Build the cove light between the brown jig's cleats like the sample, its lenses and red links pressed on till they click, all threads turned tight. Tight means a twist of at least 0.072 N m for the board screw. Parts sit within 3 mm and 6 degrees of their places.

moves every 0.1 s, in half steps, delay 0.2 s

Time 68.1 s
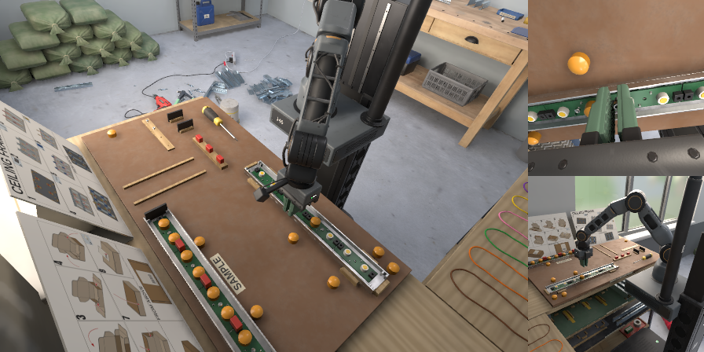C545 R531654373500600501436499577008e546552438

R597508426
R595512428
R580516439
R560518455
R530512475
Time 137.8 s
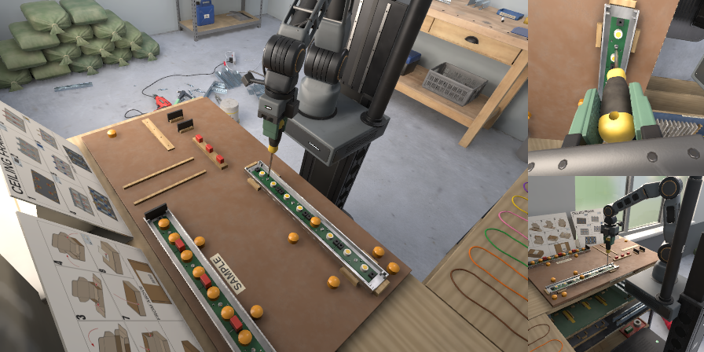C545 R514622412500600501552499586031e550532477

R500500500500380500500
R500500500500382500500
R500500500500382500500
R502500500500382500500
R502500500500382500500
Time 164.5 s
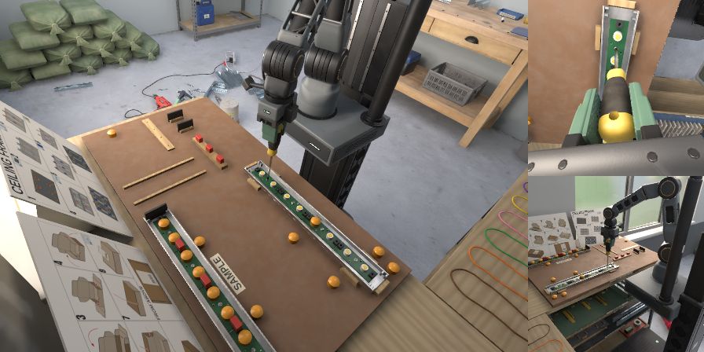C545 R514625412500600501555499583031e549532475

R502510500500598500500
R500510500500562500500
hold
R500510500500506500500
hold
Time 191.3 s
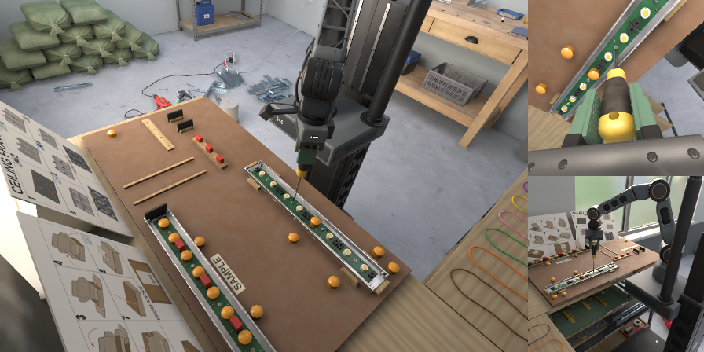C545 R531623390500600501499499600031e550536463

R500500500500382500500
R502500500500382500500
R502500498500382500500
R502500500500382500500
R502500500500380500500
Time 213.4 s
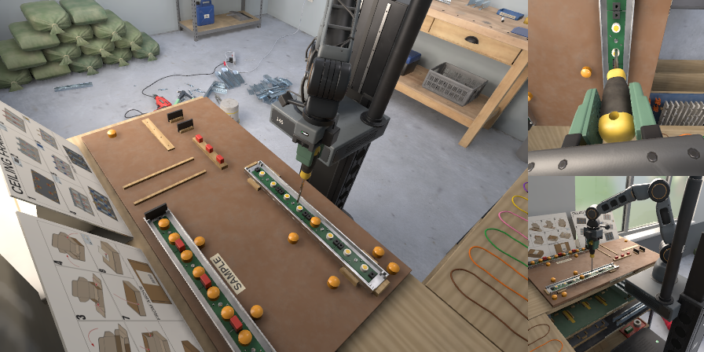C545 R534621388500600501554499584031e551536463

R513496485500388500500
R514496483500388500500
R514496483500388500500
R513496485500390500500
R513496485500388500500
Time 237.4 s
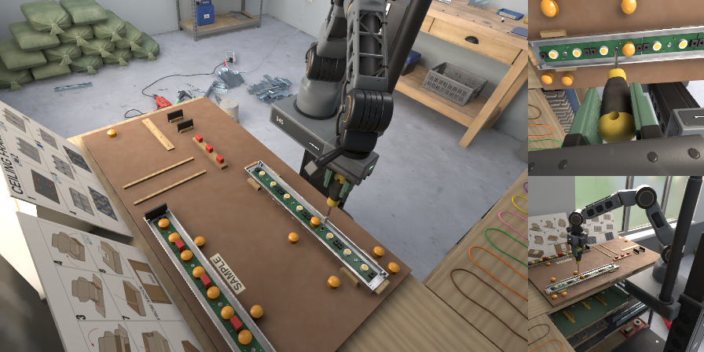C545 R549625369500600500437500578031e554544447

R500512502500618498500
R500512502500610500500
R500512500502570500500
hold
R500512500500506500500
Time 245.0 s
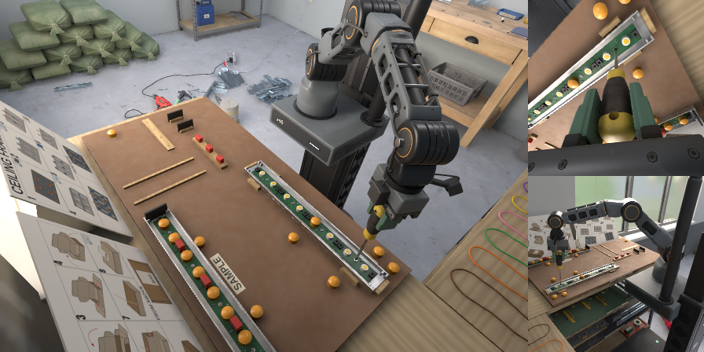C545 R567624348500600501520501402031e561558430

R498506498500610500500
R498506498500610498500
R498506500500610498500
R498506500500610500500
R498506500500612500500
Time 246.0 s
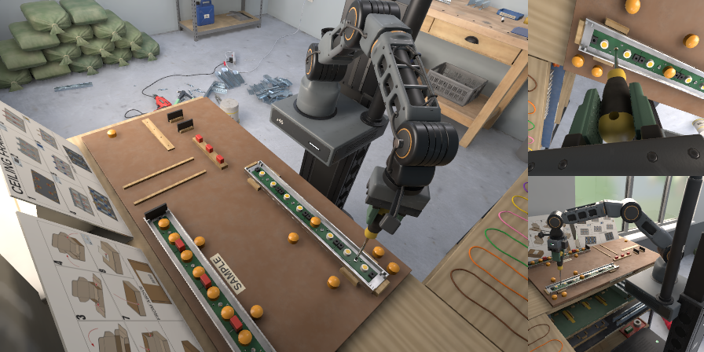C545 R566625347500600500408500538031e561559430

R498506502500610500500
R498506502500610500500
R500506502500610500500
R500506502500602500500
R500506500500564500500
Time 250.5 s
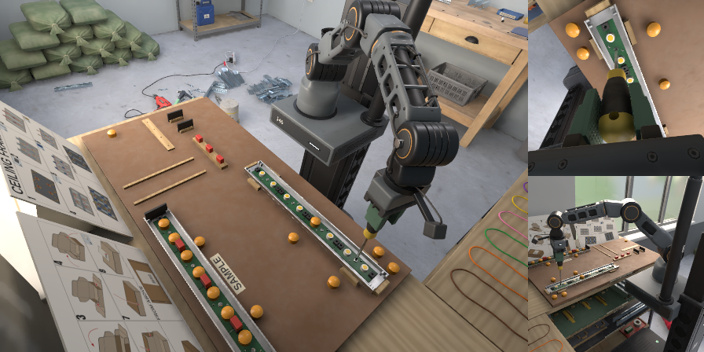C545 R566625347500600500410500457031e561559430

R498506500500618500500
R498506500500618498500
R498506500500618498500
R498506502500618500500
R500506502500616500500
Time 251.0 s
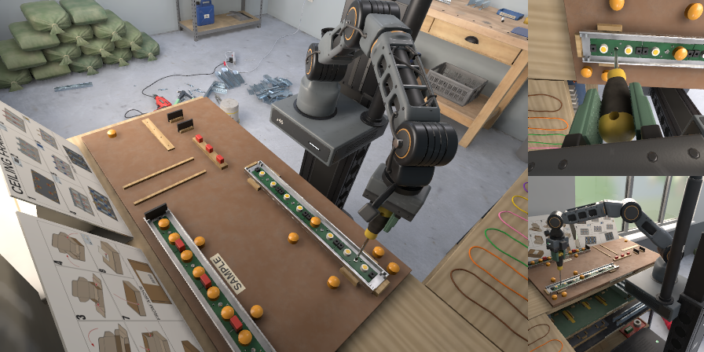C545 R566625347500600501427500568031e561559430

R500506502500616500500
R500508500500610500500
R500508500500570500500
R500506500500526500500
hold
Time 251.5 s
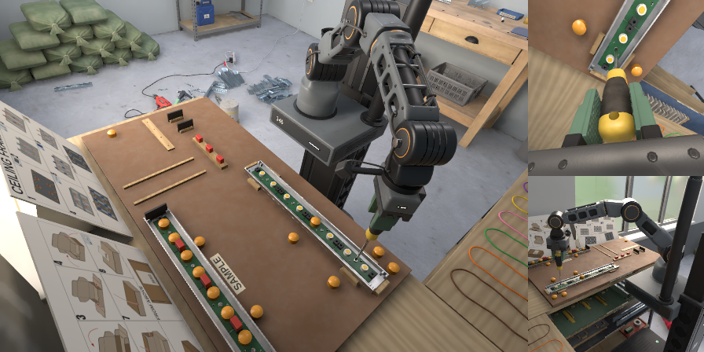C545 R566625348500600501520499598031e561559430

hold
R500496498500470500500
R498488498500434500500
R500486498500406500500
R500492500498390500500
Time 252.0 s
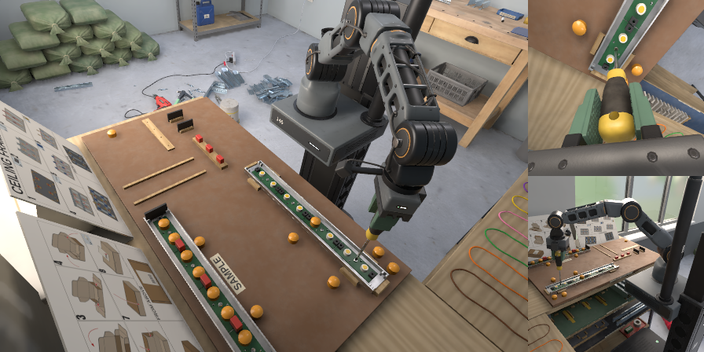C545 R566624347500600501508499600031e561559430

R502500498500382500500
R500500498500382500500
R500500498500382500500
R502500500500382500500
R502502500500382500500
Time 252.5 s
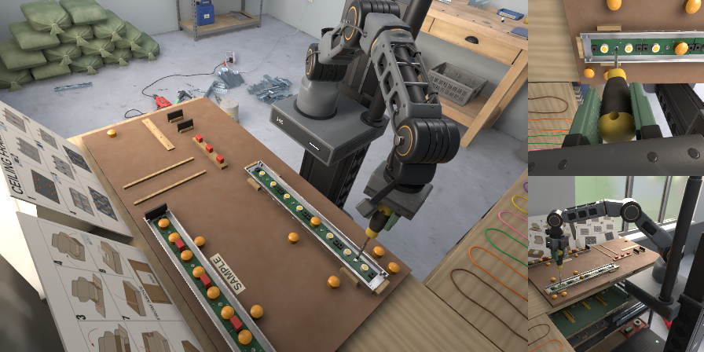C545 R566623347500600501424500565031e561559430

R502502500500382500500
R502500502500382500500
R502500502500382500500
R502500502500382500500
R500500502500382500500
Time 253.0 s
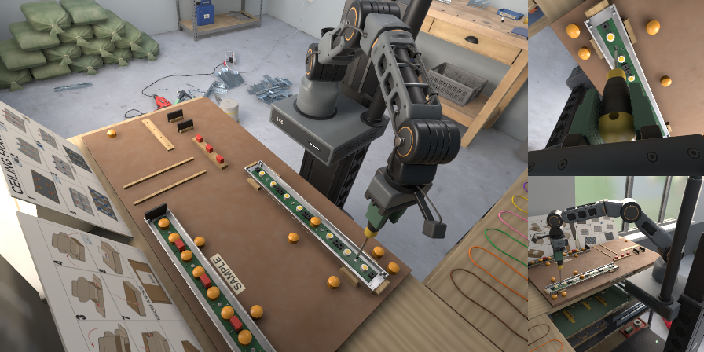C545 R566623347500600501413501450031e561559430

R500500502498382500500
R500500502498380500500
R500500502500380500500
R500500502500382502500
R500500502500382500500
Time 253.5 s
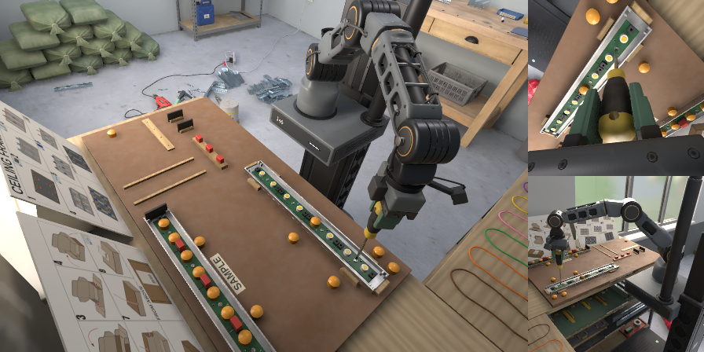C545 R567624348500600501508501400031e561559430

R498500502500382500500
R496506502500382500500
R498512502500398500500
R500510502500480500500
R500508500500566500500
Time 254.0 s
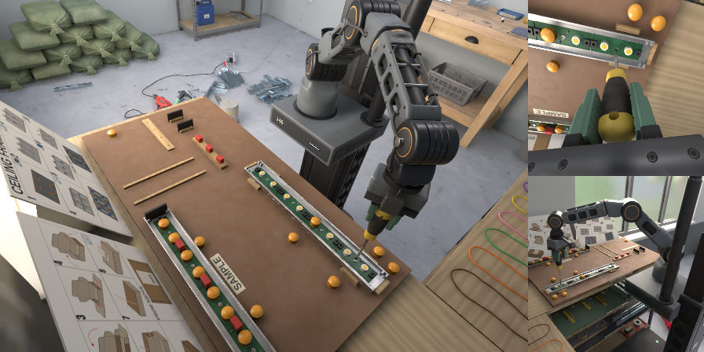C545 R566625348500600501592500462031e561558430

R500508498502606500500
R500508498502616500500
R500508498500618500500
R500508498500618500500
R500508498502616500500
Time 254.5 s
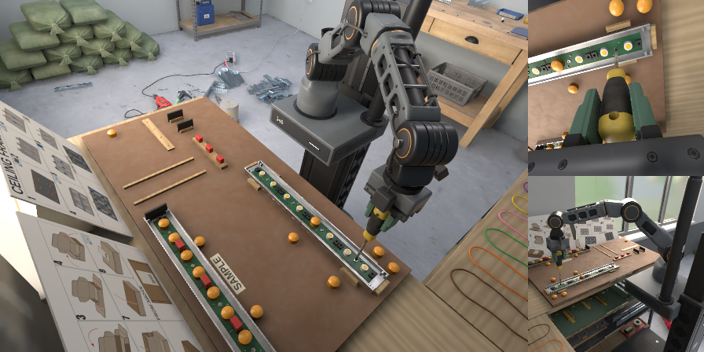C545 R566625348500600501548501412031e561559430

R500508498502616500500
R500508498500618500500
R500508500500618500500
R498508498500616500500
R498508498500618500500
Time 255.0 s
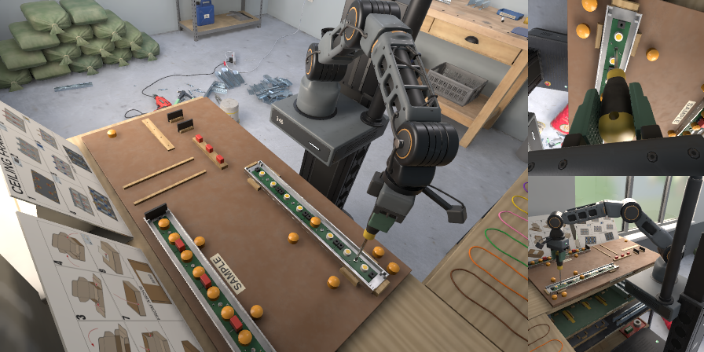C545 R567625347500600500445500417031e561559430

R498508498500618500500
R498508500500616500500
R498508500500618500500
R496508500500618500500
R498508500500618500500
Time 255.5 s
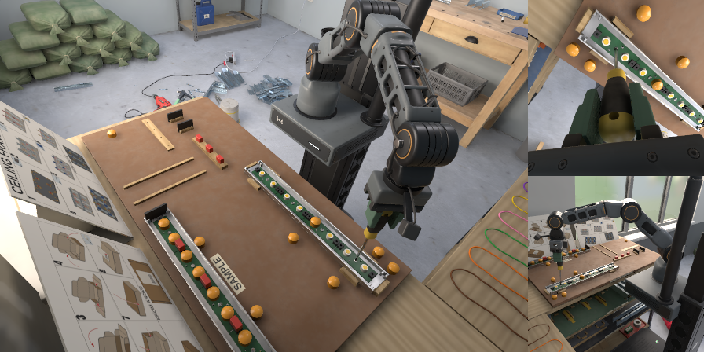C545 R566625347500600500400500510031e561559430

R498508500500618500500
R498508502500618500500
R498508502500616500500
R498508502500616500500
R500508502500610500500
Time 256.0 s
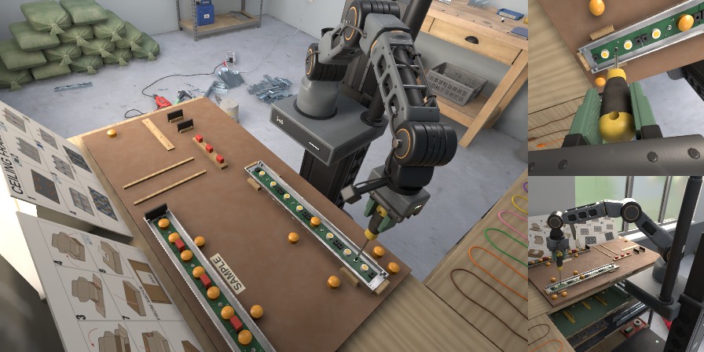C545 R566625347500600501453499588031e561559430

R500508500500570500500
R500508500500526502500
hold
hold
R498498498500468500500
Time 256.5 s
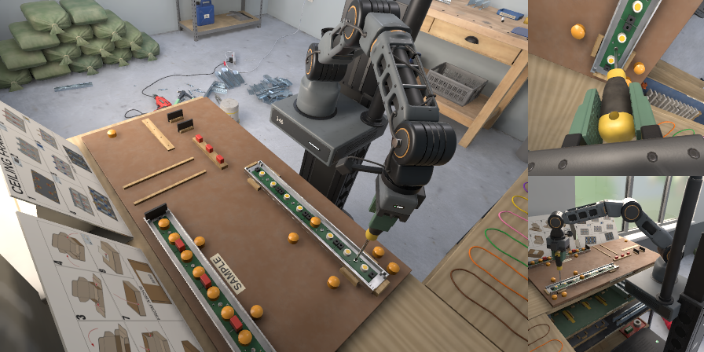C545 R566625348500600501524500597031e561558430

R498488498500432500500
R500488498500406500500
R502494498500390502500
R502498498500384500500
R500500498500382500500
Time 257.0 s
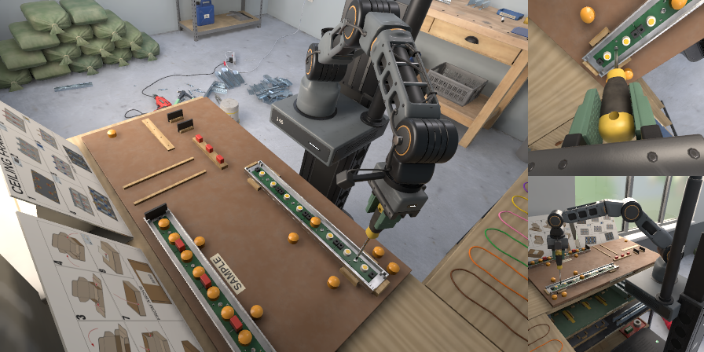C545 R566623347500600501470499595031e561558430

R500500500500382500500
R502500500500382500500
R502500500500382500500
R502500500500382500500
R502502500500382500500
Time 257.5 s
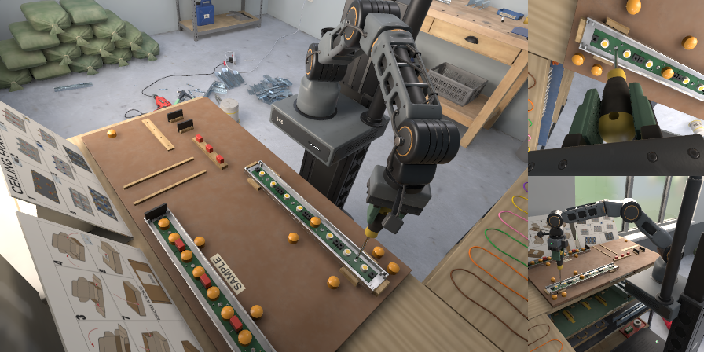C545 R566623347500600501403500526031e561559430

R502502500500382500500
R500500502500382500500
R500500502500382500500
R500500502500382500500
R500500502500382500500
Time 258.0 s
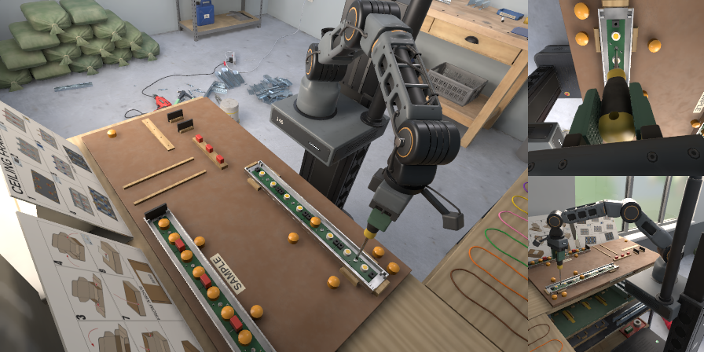C545 R566624347500600501435501424031e561559430

R500500504500382500500
R500500504498382500500
R500500502498382500500
R498500502500380502500
R498506502500382502500
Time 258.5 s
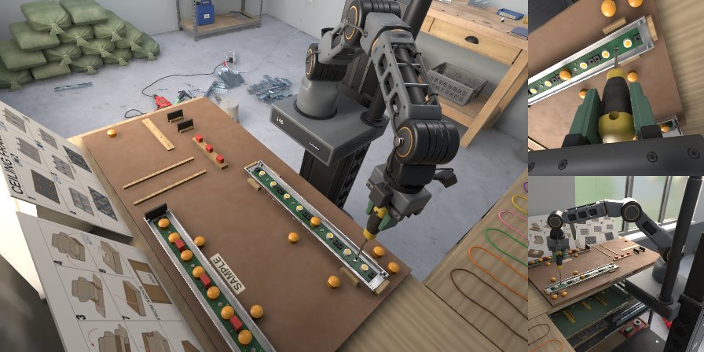C545 R566624348500600501550501413031e561558430

R498512502500398500500
R498512500500480500500
R500510498502568500500
R500508498502608500500
R500508500500616500500
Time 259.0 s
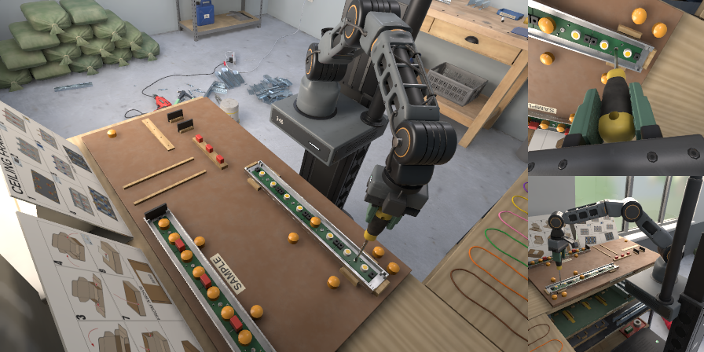C545 R566625348500600501591500458031e561558431

R500508500500618500500
R500508498502616500500
R500510496502616500500
R500510498502616500500
R500510498500618500500
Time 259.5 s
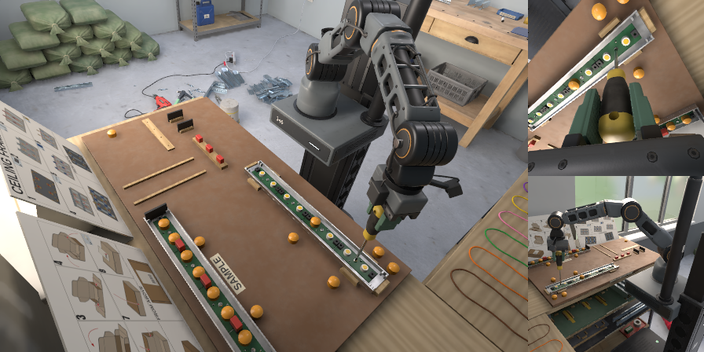C545 R567625348500600501507501400031e561559430

R498510498500618500500
R498510498500618500500
R498510498500616498500
R498510498500616500500
R498510498500618500500
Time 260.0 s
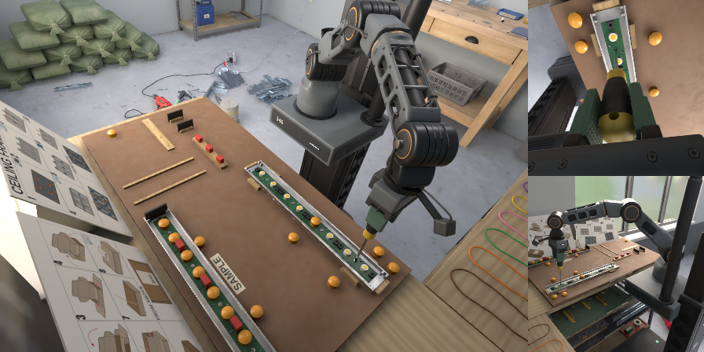C545 R566625347500600500415500448031e561559430

R498510500500618500500
R496510500500618498500
R498510500500616498500
R498510500500618500500
R500510500500618500500
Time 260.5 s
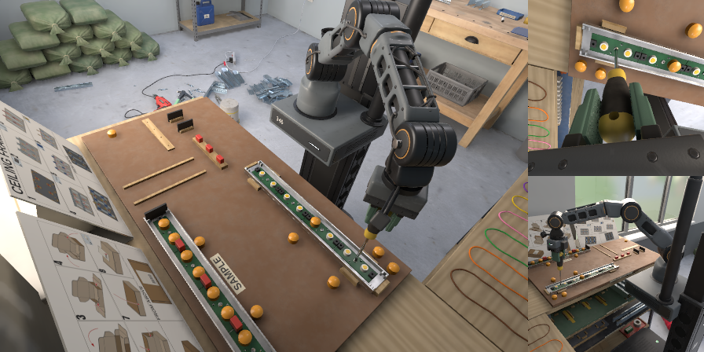C545 R566625347500600500409500541031e561559430

R498510502500618500500
R498510502500618500500
R500510502500610500500
R500510500500568500500
R500510500500526500500
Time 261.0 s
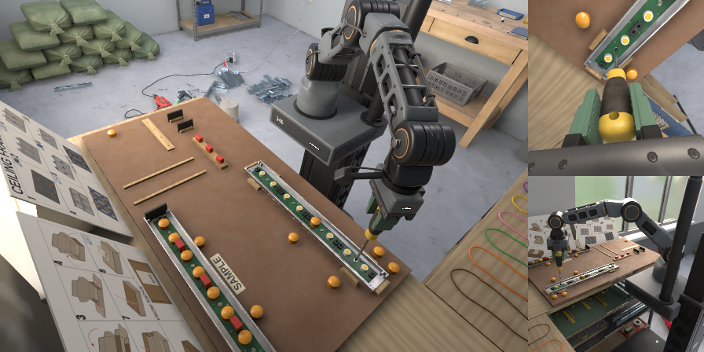C545 R566625348500600500505500600031e561559430

hold
hold
R500498498500468502500
R500490496500432502500
R500488498500406500500
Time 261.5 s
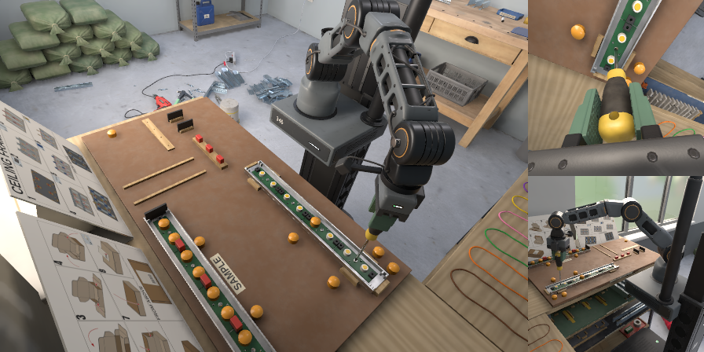C545 R566625348500600500521500598031e561558431

R500494500500390500500
R500498498500384500500
R500500498500382500500
R500500498500382500500
R502500500500382500500
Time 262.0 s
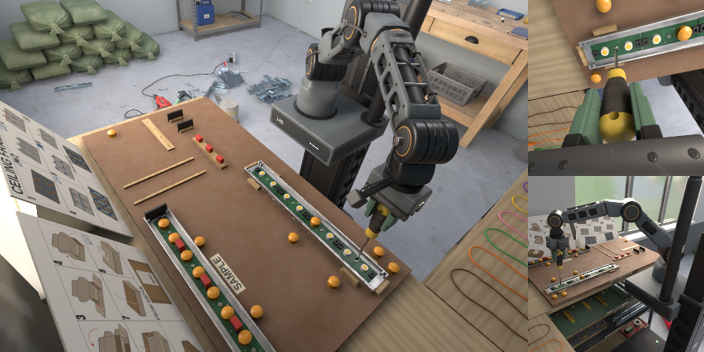C545 R566624347500600500441500580031e561559430

R502500500500382500500
R502502500500382500500
R502502500500382500500
R502500502500382500500
R502500502500380500500
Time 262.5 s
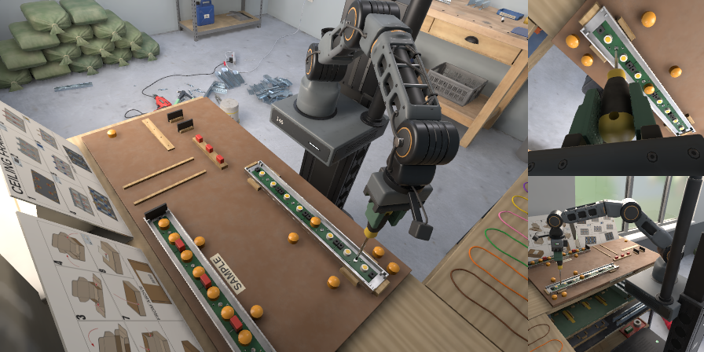C545 R566624347501600501404501471031e561559430

R502500502500380500500
R500500502498382500500
R500500502498382500500
R500500502500382502500
R500500502500382502500
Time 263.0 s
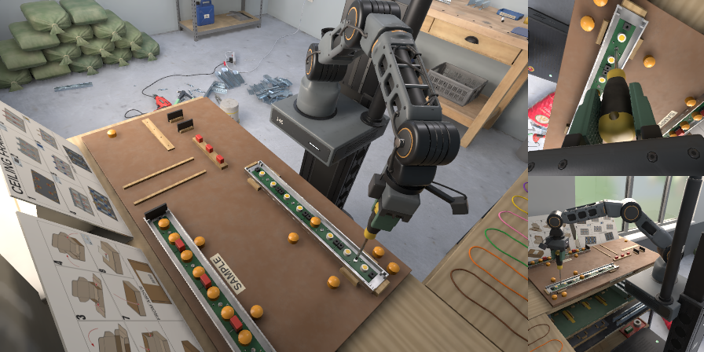C545 R567624347501600501485501401031e561559430

R500500502500382500500
R498500504500382500500
R496508502500382500500
R498512502500398500500
R498512502500480500500
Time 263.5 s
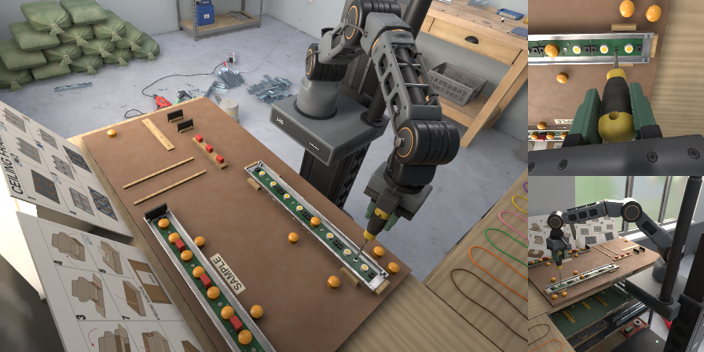C545 R566625348499600501582501443031e561558431

R500512500502566500500
R500510498502608500500
R500510498502616500500
R500510498502616500500
R500510498502618500500
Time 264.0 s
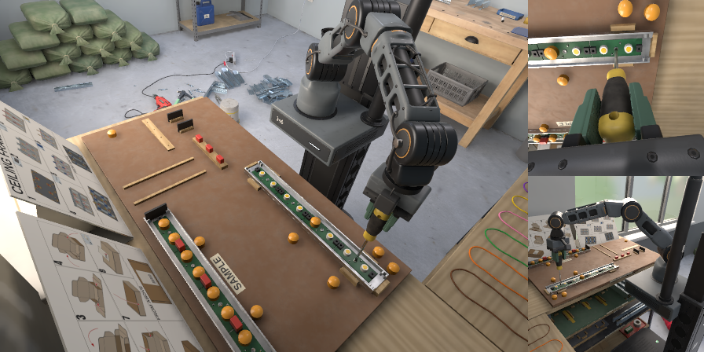C545 R566625348500600501566500425031e561558430

R500510498502618500500
R500510500500618500500
R500510498500618500500
R500510498502616500500
R498510498502618500500
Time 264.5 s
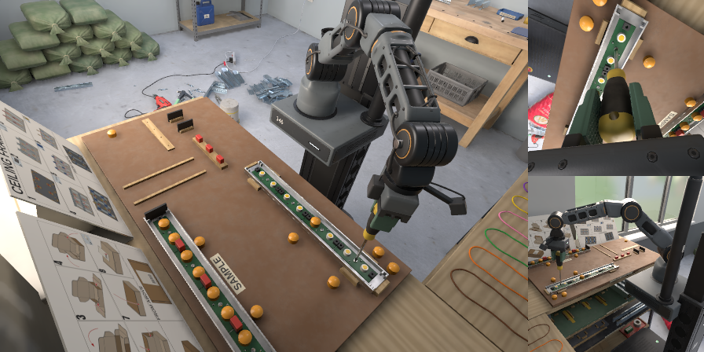C545 R567625348500600500474500403031e561559430

R498510500500618500500
R498510500500616498500
R498510498500618498500
R498510498500618500500
R498510500500616500500
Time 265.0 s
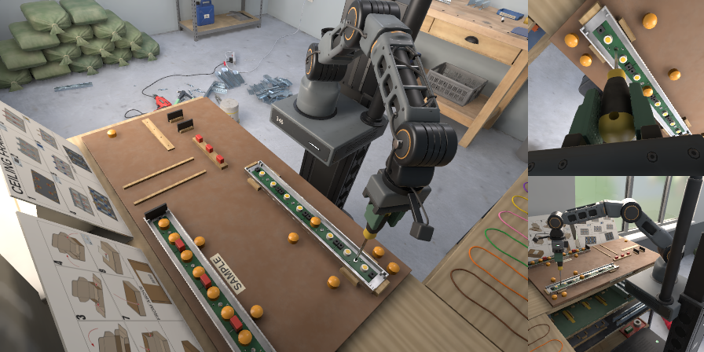C545 R566625347500600500401500488031e561559430

R498510500500616500500
R498510500500618500500
R498510500500618500500
R498510502500616500500
R498510502500618500500
